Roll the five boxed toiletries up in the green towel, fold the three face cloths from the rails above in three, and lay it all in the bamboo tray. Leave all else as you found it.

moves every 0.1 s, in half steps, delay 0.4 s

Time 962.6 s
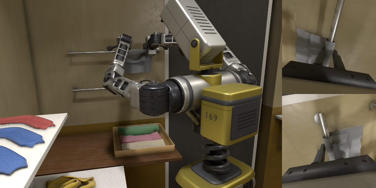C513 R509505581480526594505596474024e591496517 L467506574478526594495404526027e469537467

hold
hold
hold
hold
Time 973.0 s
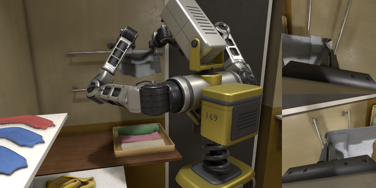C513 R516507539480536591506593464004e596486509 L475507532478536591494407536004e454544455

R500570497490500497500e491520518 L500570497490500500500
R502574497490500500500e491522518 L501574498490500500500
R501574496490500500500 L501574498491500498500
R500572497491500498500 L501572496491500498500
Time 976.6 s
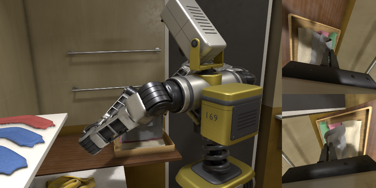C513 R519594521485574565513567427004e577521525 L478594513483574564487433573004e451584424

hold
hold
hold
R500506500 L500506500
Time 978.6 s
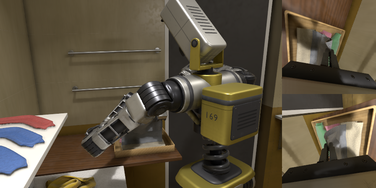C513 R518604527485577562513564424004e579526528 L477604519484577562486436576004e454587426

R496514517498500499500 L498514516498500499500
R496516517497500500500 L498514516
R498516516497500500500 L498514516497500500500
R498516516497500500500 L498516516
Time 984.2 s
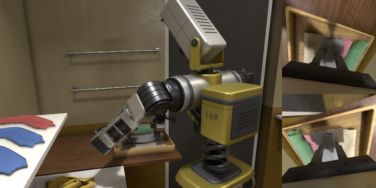C513 R518631527490593536516537409038e581542530 L477631520488593536484463591038e460589433

R503468502502500501500 L502470501501496498500
R509462505503502500500e513472503 L503464505504490495500
R518456509504500501500e519462502 L507460508505484491500
R529452515504500501500e530462504 L511460512506482489500
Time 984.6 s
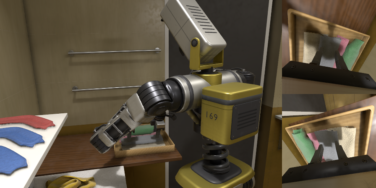C513 R518625527489592537517539409044e582538530 L477625520488592537484461591044e459588433

R535454517504500501500 L514462514506480489500
R536460519504500501500 L517470514505480491500
R537466522506500499500 L519478515506478489500
R537472522 L522488517506476487500
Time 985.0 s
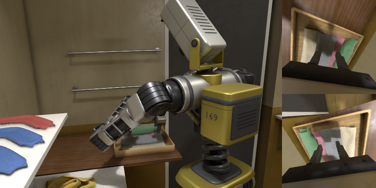C513 R520618528489591539516541410044e585533531 L478618521489592538476460589044e459587435

R539476521504502498503 L526492518507474485497
R540480524504502498500 L531494519507472485497
R541482525504500498500 L535494520507470485500
R543482527504500498500 L539496521505470484500
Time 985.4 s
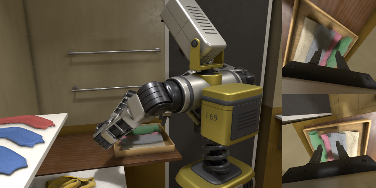C513 R529608533489590543516544412044e597526532 L482611524490591541458459581044e463587440

R543484527504502498500e547486496 L539496521505472484500
R541486525e545486495 L541496520507472485500
R540488524503502500503 L542496518507472485500
R540492524506500499500 L543498517507472485500
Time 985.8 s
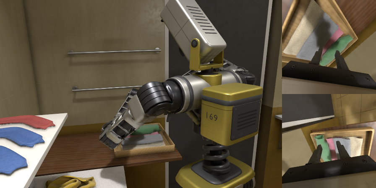C513 R536604537490589545516546413047e604524532 L488610528491590543440461570041e467589443

R538494523506500499500 L541500512507470485497
R535496520e543512494 L542500508507470485500
R535496517503502500500e548522495 L543502507508472483500
R536498519504500501500 L546504506508472483500
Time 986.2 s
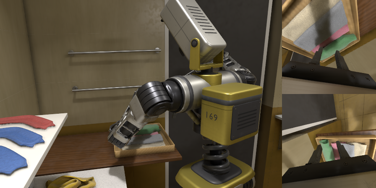C513 R546601543491587548515548414050e616522531 L497609533493589546420467551041e477592448

R535498520 L546504506505472484497
R533498519503500500500 L549506506505472484500
R532498518503502500500 L546508506507472485500
R533498516504500501500 L545510505507472485500
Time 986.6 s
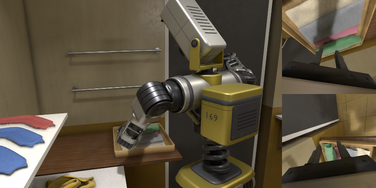C513 R553600547491586550515551415050e624524530 L505609534492587548409474533038e483594449

R532498515504500501500 L545512505507472485500
R527498514e533518488 L543512504507472485500
R523500513503500500500e530520488 L537512504507472485496
R521500512 L532516505504478488500
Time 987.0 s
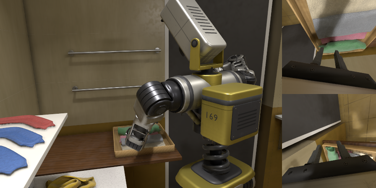C513 R561600551491585552515553416050e635527526 L517611536492586551401485509035e495598450

R518500509503500500500 L530518504503484490500
R515498507 L527520504
R515500507502500501500 L525526504
R512500507502500501500 L525532504
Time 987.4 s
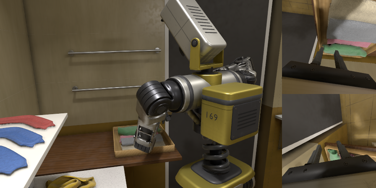C513 R566599554490584554515555418050e640529524 L524613536491584553401495490031e502599449

R513500506 L522536502
R510500503 L516534502
R506500502 L514532501
R503500502503500500500e510512497 L510526500
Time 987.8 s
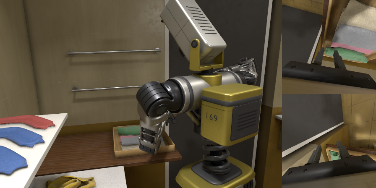C513 R570599556490583555515556419050e645531521 L531619538491584553401500483031e507601449

R503500502e510516497 L507518501
hold
hold
hold
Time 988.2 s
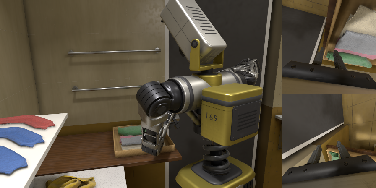C513 R572599556490583555515556419050e646531521 L534625538491584553401500483031e509602447

hold
L500504503
L501506506500498500497
L501510508
L501512511
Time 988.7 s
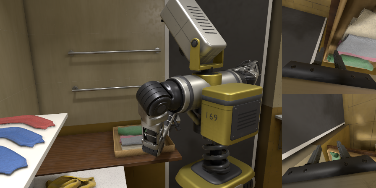C513 R573599557490582556515557419050e647534520 L535627538491584554401500483031e509602447

L500514513
L498514512e493494509
L498516512e488492511
L497516510e488492511
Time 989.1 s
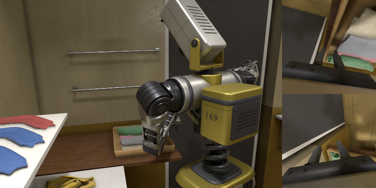C513 R573599557490582556515557419050e647534520 L535629539490584553402500482028e510601447

L498514512
L498514512
L498514512
L497514510500500500497
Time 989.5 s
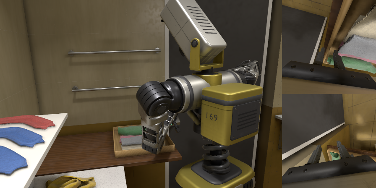C513 R573599557490582556515557419050e647534520 L535632542490584553402500482028e509600450

L498512509502500501497
L499510507
L501508506500500500500
L499506504
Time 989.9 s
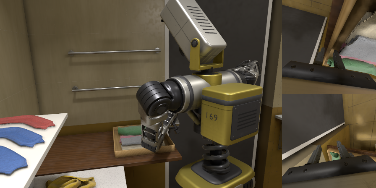C513 R573599557490582556515557419050e647534520 L535636544490584553402500482026e509599451

hold
hold
L500500500
hold
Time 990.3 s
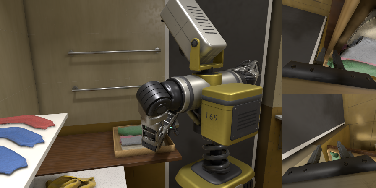C513 R573599557490582556515557419050e647534520 L535637546490584554402500482025e509598451

L500500500500500500475
hold
hold
hold
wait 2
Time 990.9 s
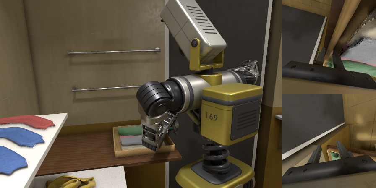C513 R573599557490582556515557419050e647534520 L534638546490584554402500482017e509598452

hold
L496500499
L493500499
L490500497
L485500496
L484500495
L479500494
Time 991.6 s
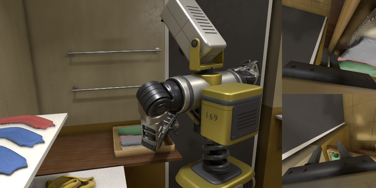C513 R573599557490582556515557419050e647534520 L535638546491584554401500483007e509598451

L478500493
L475500493
L474500494
L472500493
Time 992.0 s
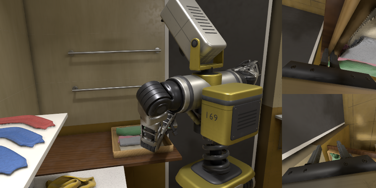C513 R573599557490582556515557419050e647534520 L532638545491584554402500483007e507599451

L468500492
L466498491
L465498490
L465498490
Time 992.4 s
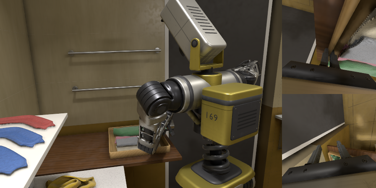C513 R573599557490582556515557419050e647534520 L527638544491584554401500483007e504600449

L462498490
L459498490
L458498489
L458498489
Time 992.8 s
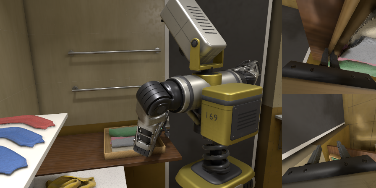C513 R573599557490582556515557419050e647534520 L520638542491584554401500483007e500602446

L456498488
L454498487e468500485
L454498487e466498485
L452498487
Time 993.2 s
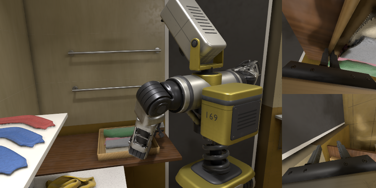C513 R573599557490582556515557419050e647534520 L512638540491584554401500483007e495603443

L452498487
L452498487
L452498487
L449498487
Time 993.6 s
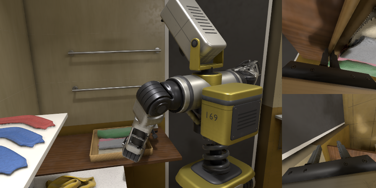C513 R573599557490582556515557419050e647534520 L502638537491584554401500483007e488603439

L450498486
L450498486
L448498484
L450498486
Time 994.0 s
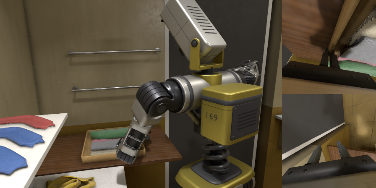C513 R573599557490582556515557419050e647534520 L491638534491584554401500483007e481603435

L450498486
L450498486
L449498487
L450498488
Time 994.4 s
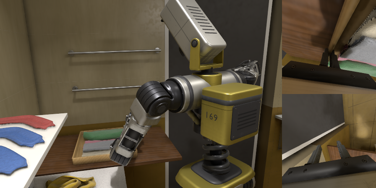C513 R573599557490582556515557419050e647534520 L481638532491584554401500483007e477602432

L450498488
L452498490
L452498490
L453498491
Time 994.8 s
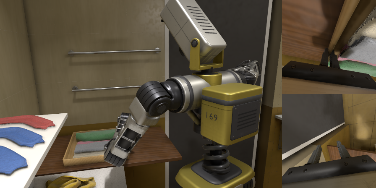C513 R573599557490582556515557419050e647534520 L469638529491584554401500483007e471600427

L453498491
L456498491
L456498491
L458498492
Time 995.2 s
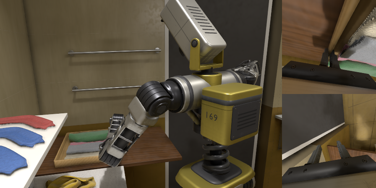C513 R573599557490582556515557419050e647534520 L459638527491584554401500483007e466598425

L461498492
L463498491
L463498491
L464498494
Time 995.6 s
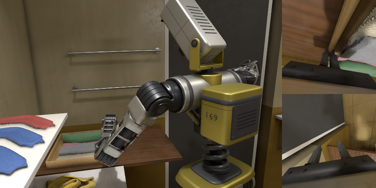C513 R573599557490582556515557419050e647534520 L451638525491584554401500483007e464597424

L468498495
L471498495
L472498493
L475498493
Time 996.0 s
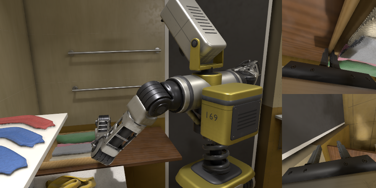C513 R573599557490582556515557419050e647534520 L442638523491584554401500483007e461595423

L477498494
L480498497
L483498496
L487498497
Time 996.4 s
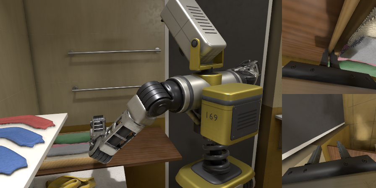C513 R573599557490582556515557419050e647534520 L436638523491584554401500483007e460594423

L490498497
L493498499
L496498499
hold
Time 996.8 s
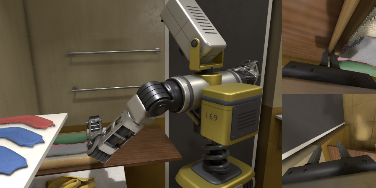C513 R573599557490582556515557419050e647534520 L432638522491584554402500483007e458592423

L498498499
hold
hold
hold
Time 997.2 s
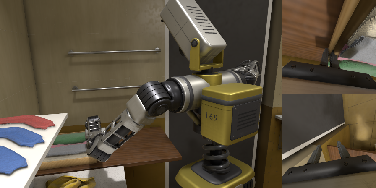C513 R573599557490582556515557419050e647534520 L430638521490584554402500482007e458592423

L500498500500500500511
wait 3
L501502498500500500510
hold
L501500498
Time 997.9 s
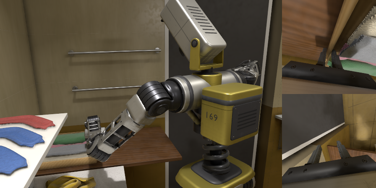C513 R573599557490582556515557419050e647534520 L430637522490584554402500482018e458592423

L501496496
L500492490
L501486486
L502480484
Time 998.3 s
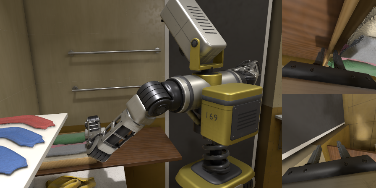C513 R573599557490582556515557419050e647534520 L430637521490584554402500482028e458592423

L504476483
L504474483
L504472485
L504470488500500500503
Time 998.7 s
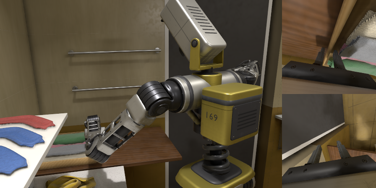C513 R573599557490582556515557419050e647534520 L431635519490584554402500482028e457592420

L506468489
L515468491500500500504
L529464495
L544462499
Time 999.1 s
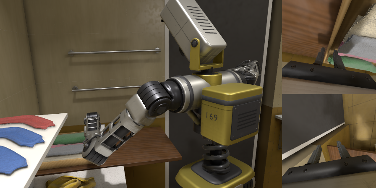C513 R573599557490582556515557419050e647534520 L431629516490584554402500482028e455591416

L553462504
L559466506497500500505
L559470509498506503500
L558472511499512507500
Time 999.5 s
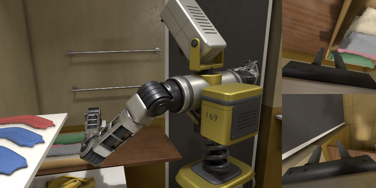C513 R573599557490582556515557419050e647534520 L436622514490583554402500482033e454591415

L558474511498514509500
L558476511498516512505
L560478512497518513500
L562480512497518513500
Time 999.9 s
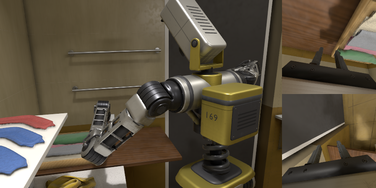C513 R573599557490582556515557419050e647534520 L448615515490584553401498485038e455591418

L564480513497518510500
L564480513497518510504
L567484512497518513500
L570486512497518513500
